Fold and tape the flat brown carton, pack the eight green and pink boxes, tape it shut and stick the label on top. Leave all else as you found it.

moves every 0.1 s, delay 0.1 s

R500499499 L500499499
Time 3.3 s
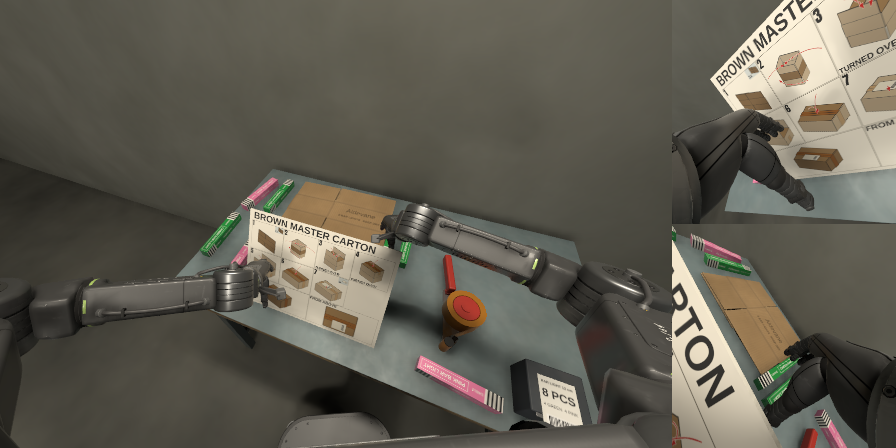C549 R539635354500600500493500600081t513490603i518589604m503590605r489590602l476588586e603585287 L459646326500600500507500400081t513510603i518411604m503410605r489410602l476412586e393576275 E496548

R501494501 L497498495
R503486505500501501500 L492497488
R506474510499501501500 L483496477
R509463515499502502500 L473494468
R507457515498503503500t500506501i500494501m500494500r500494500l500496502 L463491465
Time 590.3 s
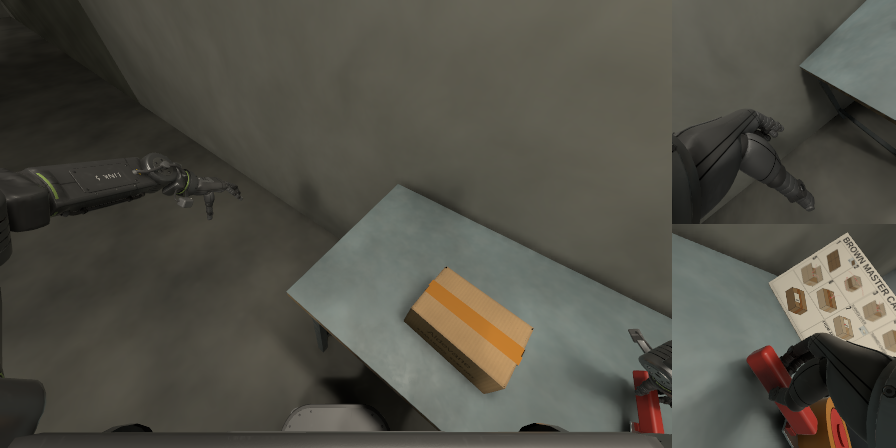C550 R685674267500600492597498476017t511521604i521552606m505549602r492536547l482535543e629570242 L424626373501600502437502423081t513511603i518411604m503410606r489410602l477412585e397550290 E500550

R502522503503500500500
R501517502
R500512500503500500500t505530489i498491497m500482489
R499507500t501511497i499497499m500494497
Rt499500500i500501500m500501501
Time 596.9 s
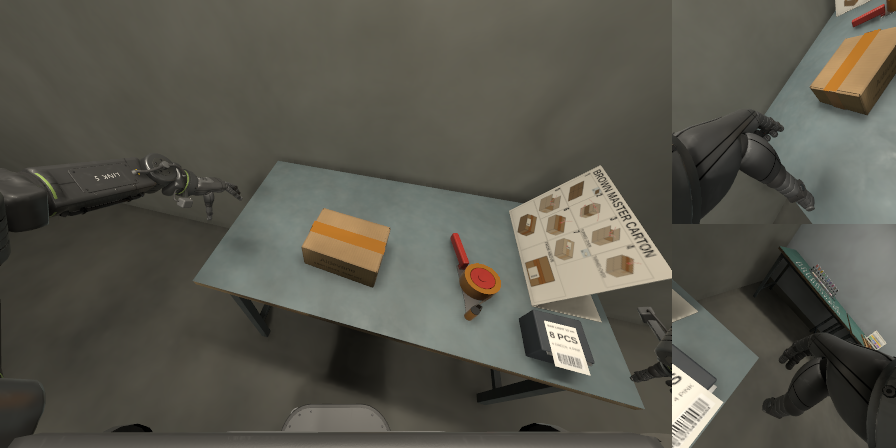C550 R661643269499600497597500476050t512508605i520571606m505570605r492534555l482532550e631538233 L423626373501600502437502423081t513511603i518411604m503410606r489410602l477412585e396550290 E500550

B457479442
B465482451
B473486462
B481490474
B490495486
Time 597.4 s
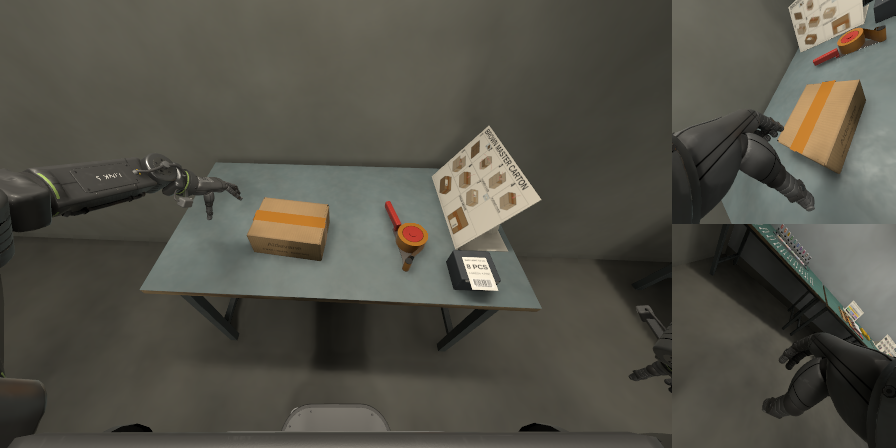C550 R661644270499600497597500476050t512508605i520571606m505570605r492534555l482532550e630538234 L423626374501600502437502423081t513511603i518411604m503410606r489410602l477412585e396550292 E500550

hold
hold
hold
hold
hold
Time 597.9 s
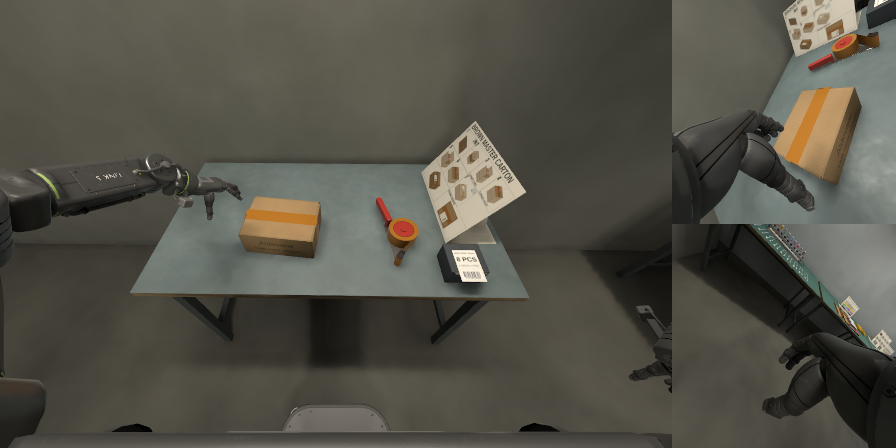C550 R662643269499600496597500476050t512508605i520571606m505570605r492534555l482532550e632538232 L424627373502600502437502423081t513511603i518411604m503410606r489410602l477412585e398550290 E500550

hold
hold
hold
hold
hold
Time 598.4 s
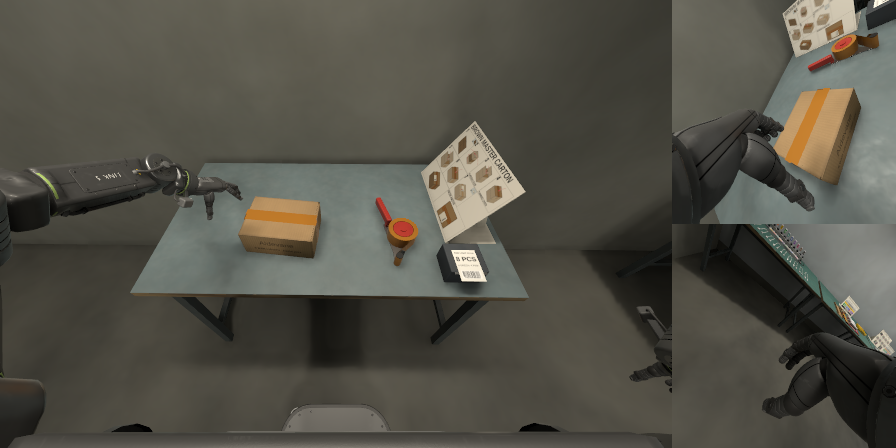C550 R662643269499600497597500476050t512508605i520571606m505570605r492534555l482532550e632538233 L424626373502600502437502423081t513511603i518411604m503410606r489410602l477412585e397550290 E500550

hold
hold
R495494503502496498500t500505500i500495500m500495500 L497491498
R490488508504492495500t500510500i500490500 L493481499
R483480515507486491500t500506500i500494500m500495500 L485469499
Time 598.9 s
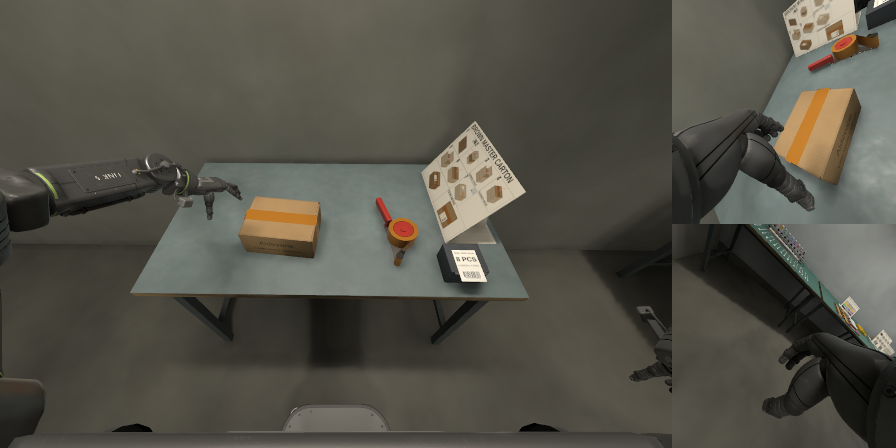C550 R661643269500600497597500477048t512509605i520570606m505569605r492534555l482532550e631538233 L424626373502600502437502423081t513511603i518411604m503410606r489410602l477412585e397549290 E500550

R477473520510482488500t500504500i500495500m500495500 L476461499e490490490
R472469524512478486500t501500500m500499500 L464461498
R470466526513477485500t501511498i500493499m500495499r500500499l500501499 L453466498
R469466527513476485500t500502500i500499500m500497500r500500501l500501500 L446475498
R469466527513475485500t500508499i500496499m500495499r499500500 L443482499
